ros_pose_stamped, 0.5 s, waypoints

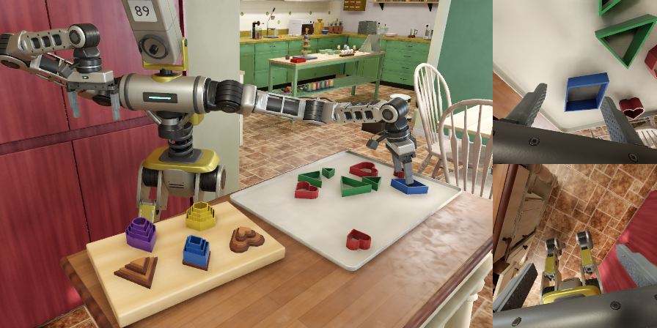R 325 -106 252, 0 0 -100, 0 -100 0, 110. L 167 783 69, -5 29 -95, -99 -17 0, 75. Base. Camera 1267 469 546, -91 -14 -40, -16 99 1
right_pose: {position: {x: 0.3249, y: -0.1062, z: 0.2524}, orientation: {x: -1.000, y: 0.000, z: 0.000, w: 0.001}}
right_gripper: {position: 0.1100}
left_pose: {position: {x: 0.1668, y: 0.7834, z: 0.0695}, orientation: {x: -0.757, y: 0.636, z: 0.117, w: 0.097}}
left_gripper: {position: 0.0753}
base: {forward: 0.0000, left: 0.0000, turn_left: 0.000}

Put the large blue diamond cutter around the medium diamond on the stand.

right_pose: {position: {x: 0.3250, y: -0.1063, z: 0.2520}, orientation: {x: -1.000, y: 0.000, z: 0.000, w: 0.000}}
left_pose: {position: {x: 0.1409, y: 0.8150, z: 0.0569}, orientation: {x: -0.785, y: 0.599, z: 0.126, w: 0.095}}
